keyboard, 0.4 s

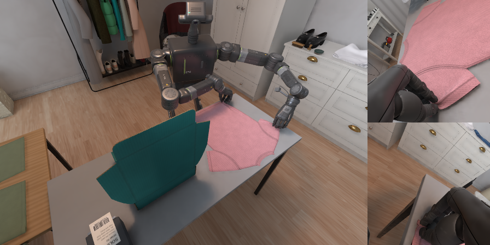R 266 765 980, 1 100 5, 89 -3 45, 0, tips 15 35 125, 21 49 125, 4 49 126, -13 47 122, -28 49 109. L 536 765 735, -5 100 -1, 65 4 76, 0, tips 15 -36 126, 22 -50 125, 4 -50 126, -13 -47 122, -28 -50 110. Base. Camera 782, -1 71 71, 100 1 0

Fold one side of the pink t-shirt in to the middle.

R> thumb 1 10 -5 index 0 -5 -3 middle 0 -2 -1 L> thumb 2 -21 -9 index -2 10 -5 middle 1 2 -3
